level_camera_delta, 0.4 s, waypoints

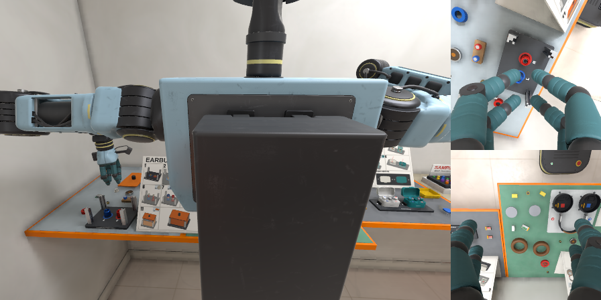R 436 210 652, 0 100 0, -100 0 4, 112, tips 19 -66 131, 19 66 131, -19 66 131, -19 -66 131. L -448 400 738, 5 100 0, 30 -1 -96, 12, tips 19 14 131, 19 -14 131, -19 -14 131, -19 14 131. Base. Camera 590, 0 35 94, 100 0 0

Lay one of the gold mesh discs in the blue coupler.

R500500500i500500500 L500376500499500500501t500500500i500500500m500500500r500500501 B500500500
